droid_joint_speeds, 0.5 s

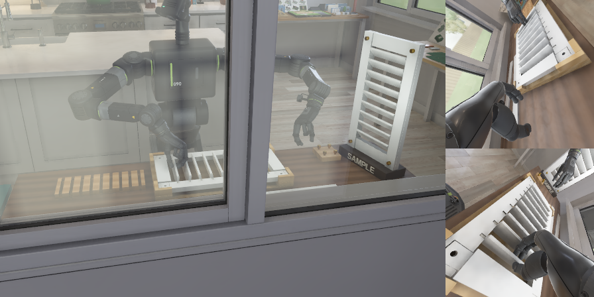R joints 71 47 -75 106 81 -60 -36, 470 -126 846, 22 -12 -97, 6 99 -11, 10, tips 15 34 125, 24 59 125, 7 59 126, -10 43 55, -22 41 51. L joints 69 78 -69 91 114 -52 -75, 503 411 901, 35 8 -93, -35 94 -5, 53, tips 15 -13 124, 24 -81 126, 6 -81 125, -10 -40 66, -22 -39 59. Torso joints 255. Base. Camera 1936 -357 1653, -86 25 -45, 27 96 1

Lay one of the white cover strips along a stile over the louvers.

[0.02, 0.43, 0.20, 0.15, 0.25, -0.01, -0.25, 0.75, 0.000, -0.012, 0.000, 0.000, 0.012, 0.000, -0.002, 0.013, 0.000, 0.001, -0.005, 0.016, 0.000, -0.004, 0.009, 0.23, -0.38, -0.22, 0.03, -0.79, 0.20, 1.43, 0.44, 0.000, 0.000, 0.000, 0.000, 0.000, 0.000, 0.000, 0.000, 0.000, 0.000, 0.000, 0.000, 0.000, 0.000, 0.000, 0.000, 0.000, 0.000, 0.000]
